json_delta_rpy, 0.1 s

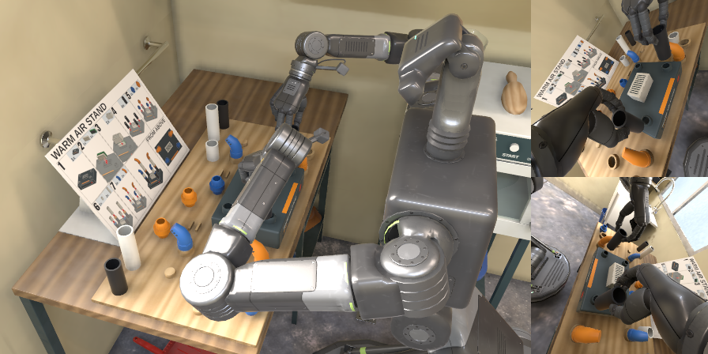R 360 -307 211, 0 0 -100, 28 96 0, 29, tips 15 25 124, 24 70 125, 6 68 125, -10 42 56, -22 42 51. L 362 -79 200, 0 1 -100, -79 61 1, 29, tips 15 -25 124, 24 -70 125, 7 -69 125, -10 -42 56, -22 -42 51. Base. Camera 90 770 1009, 23 -72 -65, -95 -31 0

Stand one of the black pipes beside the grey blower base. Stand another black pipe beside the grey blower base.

{"right": {"position": {"x": -0.9, "y": 2.8, "z": -7.3}, "grip": 0.15}, "left": {"position": {"x": -2.8, "y": -6.6, "z": -3.3}, "grip": 0.15}}
